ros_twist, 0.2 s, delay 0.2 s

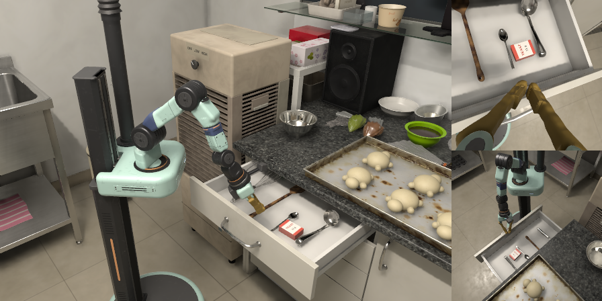R 413 -61 807, 50 9 -86, 25 -97 5, 2. Camera 394 -1060 1593, -8 86 -50, 100 9 0

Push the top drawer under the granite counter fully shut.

twist: {linear: {x: -0.166, y: -0.079, z: -0.100}, angular: {x: 0.39, y: -0.34, z: 0.05}}
gripper: {position: 0.000}
